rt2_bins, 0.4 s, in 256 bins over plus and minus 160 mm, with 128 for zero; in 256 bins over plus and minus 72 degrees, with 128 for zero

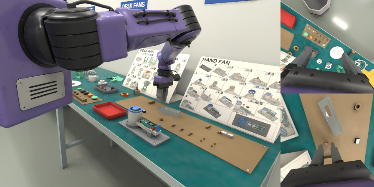R 616 -259 46, -1 0 -100, -93 38 1, 25. L 510 280 329, 0 0 -100, 0 100 0, 94. Base. Camera -196 -498 342, 87 38 -31, 42 -90 6

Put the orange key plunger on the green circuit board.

0 128 128 128 128 128 128 188 128 128 128 128 128 128 0 128 128 128
